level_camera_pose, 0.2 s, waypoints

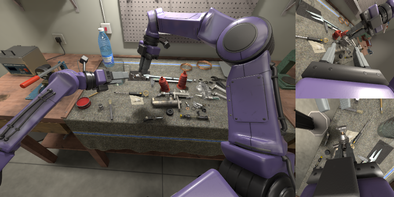R -22 342 518, -27 94 -21, -61 0 79, 14. L -112 333 448, 74 34 58, 62 -68 -39, 55. Camera 1457, 0 72 70, 100 0 0
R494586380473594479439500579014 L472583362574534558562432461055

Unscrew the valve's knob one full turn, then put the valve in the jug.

R494585380473594479439500579000 L475584364574534557561431461055
